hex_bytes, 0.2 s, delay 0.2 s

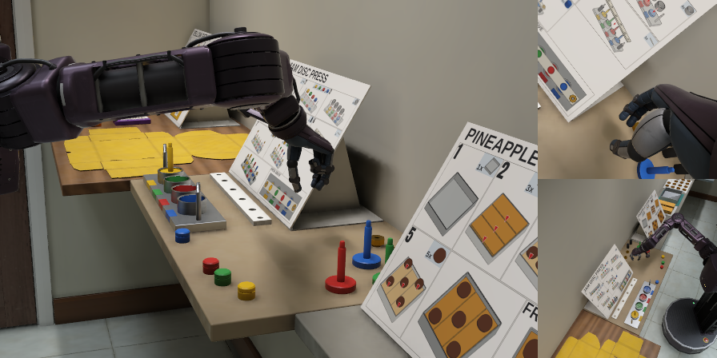R 72 357 1235, 0 100 -1, 83 0 55, 27, tips 13 19 104, 20 59 105, 5 59 105, -8 34 55, -18 33 50. Base. Camera 463, 0 27 96, 100 -1 0

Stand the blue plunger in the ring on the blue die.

5F0852814800800800AA3800800800800800800800800800800800800800800800800800800
